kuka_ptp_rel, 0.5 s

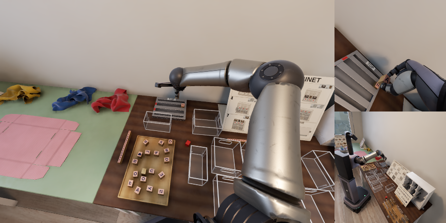R joints 126 38 33 89 77 51 -93, 607 -260 133, 2 -2 -100, 84 -54 3, 9, tips 12 24 104, 13 54 105, 6 38 53, -9 35 47. Torso joints 702. Base. Head -20 49. Camera 124 -29 612, 62 -22 -76, -34 -94 0

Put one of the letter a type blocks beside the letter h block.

PTP_REL {A1 -10.15, A2 -2.28, A3 -1.42, A4 -5.58, A5 -5.61, A6 -7.74, A7 4.96}
GRIP(0.0)
